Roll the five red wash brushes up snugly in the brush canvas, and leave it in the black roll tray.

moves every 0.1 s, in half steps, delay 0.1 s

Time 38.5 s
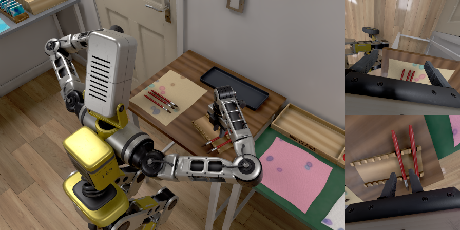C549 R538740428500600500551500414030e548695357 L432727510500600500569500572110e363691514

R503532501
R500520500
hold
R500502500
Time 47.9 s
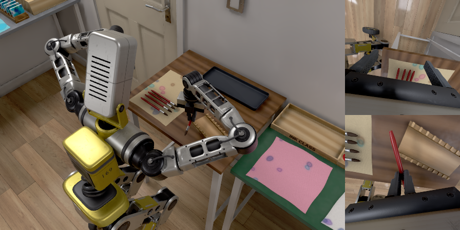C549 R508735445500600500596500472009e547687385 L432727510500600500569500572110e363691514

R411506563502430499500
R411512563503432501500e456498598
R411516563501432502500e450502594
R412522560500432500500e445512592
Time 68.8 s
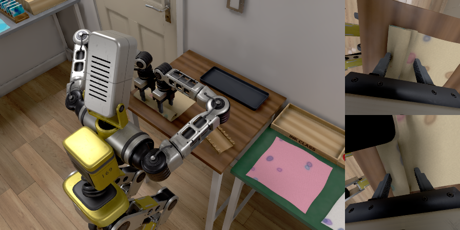C549 R483748474500600500568500573056e533697422 L461749494500600500568500573055e394686520

R516494517 L516494517
R515494515 L515494515
R516498517 L515498515
R513506516e497500503 L515506515
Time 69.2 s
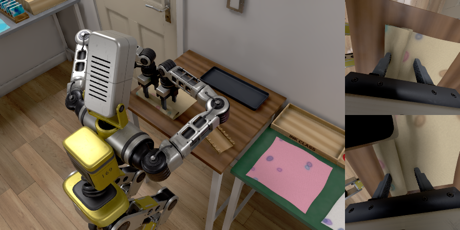C549 R487747478500600500568500573056e532697422 L465747498500600500568500573055e397686520

R512510514e497500503 L515510515
R516508517e497500503 L516508517
R519504520 L519504520
R523502525 L523502525
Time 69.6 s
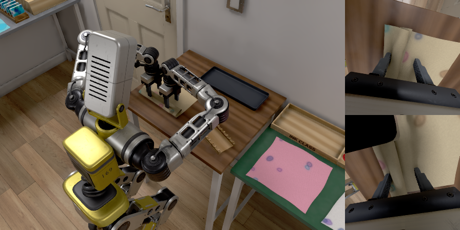C549 R490749482500600500568500573056e531697423 L469749502500600500568500573055e400687521

R527498528 L527498528
R518486518 L518486518e511490495
R504474505500500500460 L504474505500500500460
R485472485500500500460 L485472485500500500460
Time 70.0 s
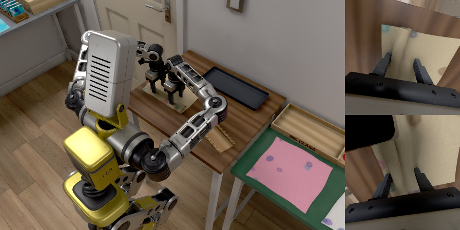C549 R494747486500600500568500573056e530697424 L473747506500600500568500573055e402686520

R472480470500500500460 L471480471500500500460
R468492464502500499490 L468492464
R469504467 L469504467500500500463
R479522481 L480520478
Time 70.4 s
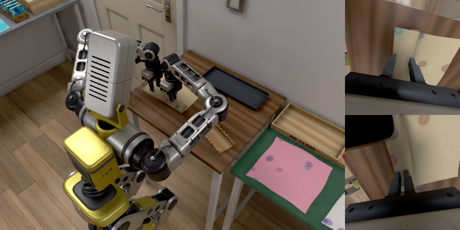C549 R490743481500600500568500573009e531695422 L468744501500600500568500573016e398685520

R490532491498500501500 L489530489
R498526496e502506499 L497526497
R499512498 L500512500
R497492497 L499494498e498488496
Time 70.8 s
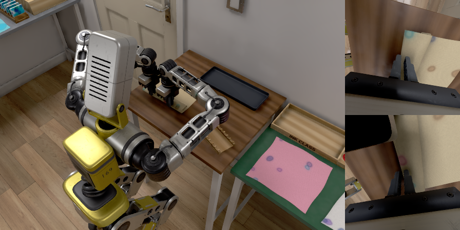C549 R487749478500600500568500573009e532697422 L465749498500600500568500573008e397687521

R493478494498500501517 L495480493498500501517e496484495
R484474483495500504500 L484476483493500505500
R474480474489500511500 L474480474489500511500
R476490473486500514500 L474488474488500514500
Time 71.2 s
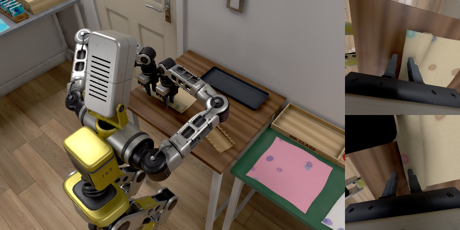C549 R484745476497600498568504573026e532695422 L463745496498600497568504573025e396685520

R482496482488500512500 L481494480488500512500
R492500490492500508500 L491500489
R497500497 L497500497497500503500
hold
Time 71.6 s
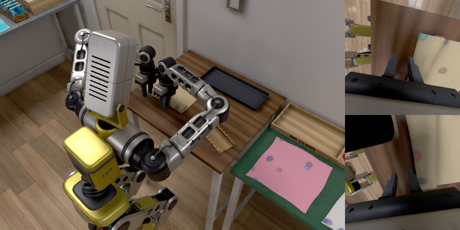C549 R481744472490599490567514573026e532696422 L460744492491599490568513572025e396685520

hold
hold
hold
R515496515511500489483 L515496515511500489483
R530492531520500481500 L530492531520500481500
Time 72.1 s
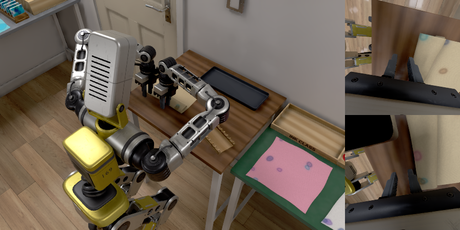C549 R481744473491599491567513573026e532696422 L460744493491599491568513572025e396685520

R538496539515500485500 L536496539515500485500
R538504540506500493500 L535504537506500493500
R531514533 L528514530e517502499
R518518518 L517518519
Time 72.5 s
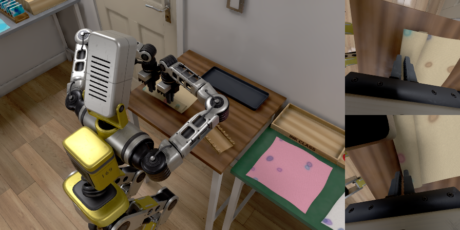C549 R488743480500600500568500573008e531695422 L466743500500600499568500573007e397685520

R508520508 L508520508
R502522504 L503522501
R500518500 L500518500
R500510500 L500510500
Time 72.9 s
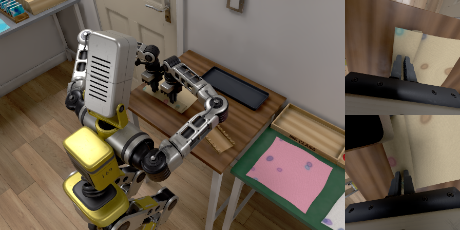C549 R491748483500600500568500573008e531698423 L469748502500600500568500573007e399686520

R499494498e499490498 L499494498
R493482494498500501518 L495482493498500501519
R484476483496500506500 L485476485493500505500
R474478474489500511500 L477478477489500511500
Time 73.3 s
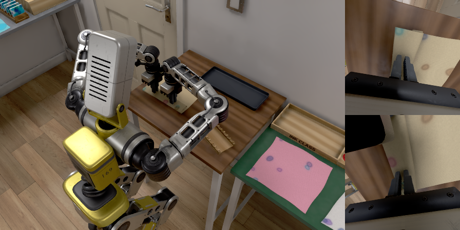C549 R490746482499600499568501573025e531696423 L468746501500600499568501573026e398685520

R476488473486500512500 L477488477488500514500
R481496480488500512500 L483496481488500512500
R489500489492500508500 L492500490492500508500
L497500497497500503500
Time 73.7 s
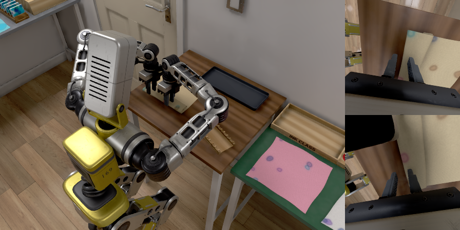C549 R485744477492599491567512573026e531697423 L464744497492599491568512573026e399686520

hold
hold
hold
hold
R503514503 L500514500
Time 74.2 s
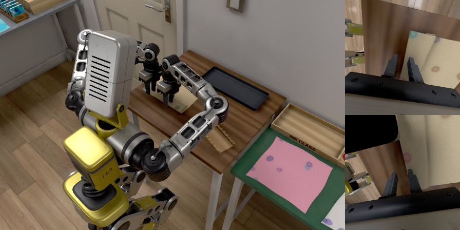C549 R485744477490599490567514573026e531697423 L464744497491599490568514572026e399686520

R508526508 L501526502
R508524508 L503524503
R508512508 L508512508
R518504518 L518504518e514496498
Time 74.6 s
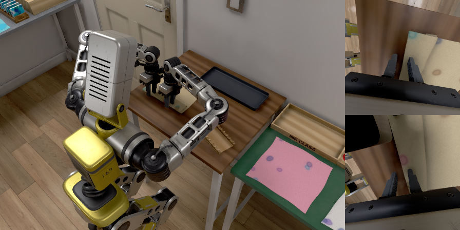C549 R486748478490599490567514573026e532699423 L464748497491599490568514572026e399687521

R531502533 L531502533
R538504540502500499500 L538504540503500497500
R538504540507500495500 L538506540506500493500
R538506540512500488500e493490505 L538506540512500488500
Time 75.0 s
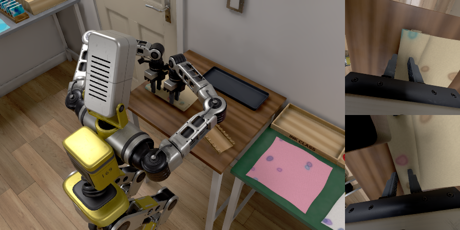C549 R493748485491599491567513573026e530700425 L470748504492599491568512573026e403687521

R538506540517500484500 L538506540515500485500
R538504540512500488500 L538506540511500489500
R538504540 L538502540505500496500
R539504542 L539502542e532500493
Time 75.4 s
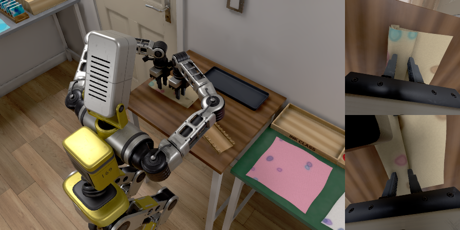C549 R502749494499600500568501573026e528699427 L479749513500600499568501573026e408688520

R538502540 L538502540
R538502540 L538502540
R535500537 L538500539
R520488522 L525488524
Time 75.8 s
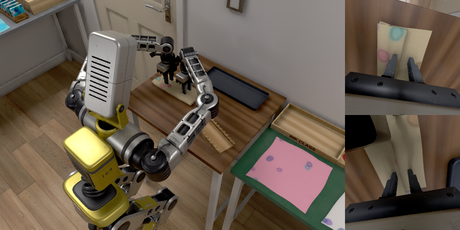C549 R509749502499600500568501573026e524700431 L486749521500600499568501573026e414689519

R503474503501500497483 L508476510502500499483
R485468485 L489470489
R474478474e518478480 L477478475
R472492470 L472492468
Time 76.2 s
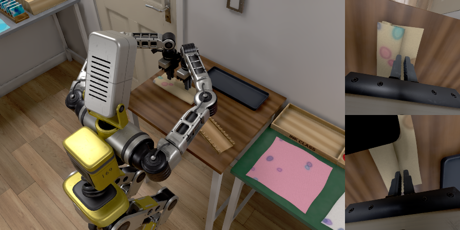C549 R507744501500600500568500574007e523697431 L486744521500600500568500573008e414688519

R473506472 L473504472e474492504
R482522482 L482520482e482498503
R492530490 L492530490
R498526496 L497526497
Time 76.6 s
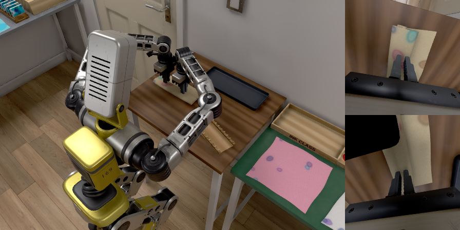C549 R504747496500600500568500573007e527698428 L482747516500600500568500573008e410687519

R499512498 L499512498
R497492497 L497494497
R493482494499500503519 L494482496498500501518
R485476485494500507500 L485476485493500505500
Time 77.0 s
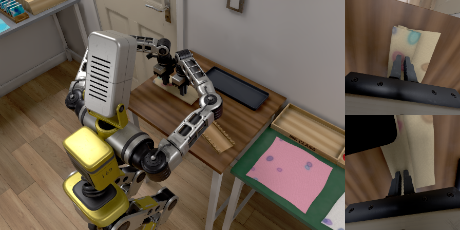C549 R503747496499600500568500573019e527698428 L481747516500600500568500573025e410687520

R476480473489500511500 L476478473489500511500
R474488474486500512500 L476488473486500512500
R481496480486500512500 L481496480488500512500
R490500491 L489500489492500508500
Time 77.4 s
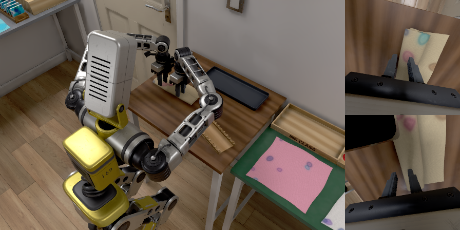C549 R498744491491599491567512573026e527698428 L477744511492599491568512573026e409687520

R497500497 L498500496497500503500
L500500500
hold
hold
hold
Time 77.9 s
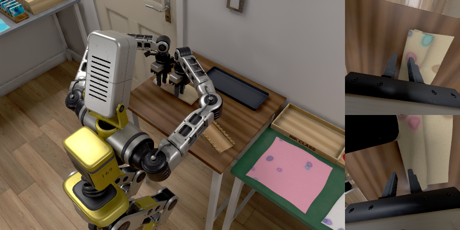C549 R498744490490599490567514573026e527698428 L476744510491599490568514572026e409687520

R501514502 L498514496
R503526501 L497526497
R503524503 L498524501e501504502
R507512506 L504512505
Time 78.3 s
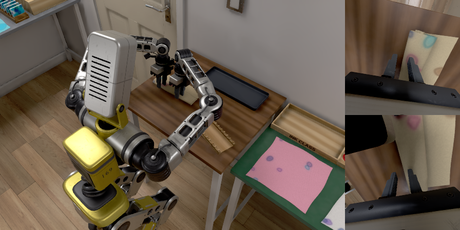C549 R498748491490599490567514573026e527700428 L476748510491599490567514572026e409688520

R516504517 L518506516
R527504528 L528506530
R533504534 L533504534
R534504536502500499500 L534504536502500499500
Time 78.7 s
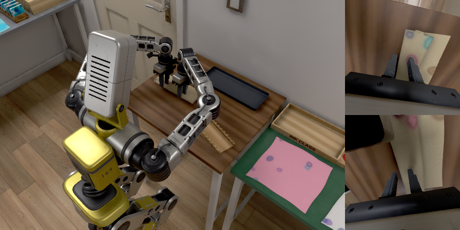C549 R503748496490599490567514573026e524701431 L481748515491599490568514573026e414689519

R534506536510500492500 L534506536510500492500
R534508536517500484500 L534508536517500484500e503496497
R534508536514500486500e492492506 L534508536514500486500e507496495
R536506535508500492500 L534506536508500492500
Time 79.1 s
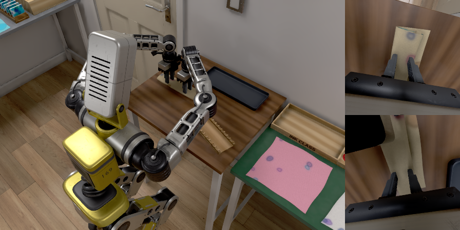C549 R509748502497600498568503573026e522701432 L487748521498600498568503573026e416689519

R535506537 L535504537
R535502537503500497490 L534504536503500497490
R532500534509500490493 L532502534509502490490
R530500531516500482495 L530500531517502484491
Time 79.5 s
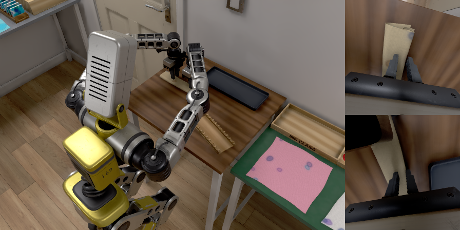C549 R517748511502600503568497573016e515700437 L495748530503600502568497573016e422691517

R529500529522500480500 L530502531522500480500
R527500528522500480500 L528500530522500480500
R516488517514500488500 L518488518514500486500
R506476504 L506476510
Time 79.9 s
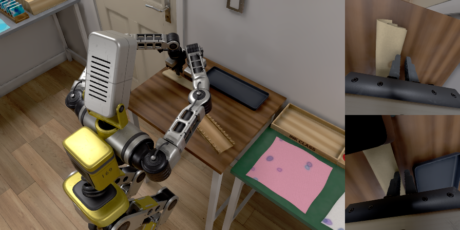C549 R521748516514598515566479572012e518700436 L500748535514598515567479571012e421691518

R502464490498502501500 L493466503498500501500e496480495
R501466476493500505538 L477466503492500508538
R508478458488500512500 L457478507488500512500
R516492444483500516540e530490472 L443490513485500515540
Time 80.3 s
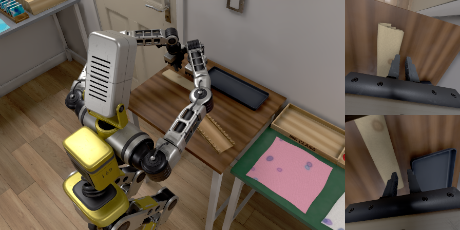C549 R522741512512598513567482572039e519697434 L497741536512599512567483572030e420688517

R516502439482500518522 L437504511484500518527
R509508444483500516500 L445510508483500516500
R503510466489500511500 L467510505489500511500
R500504489
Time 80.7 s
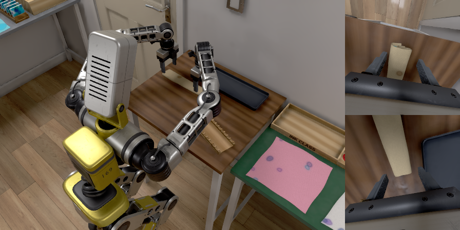C549 R525742500500600501568499573072e525696429 L485742538501600500568499573072e415689519

L499500498
hold
hold
hold
R503514501 L498514501
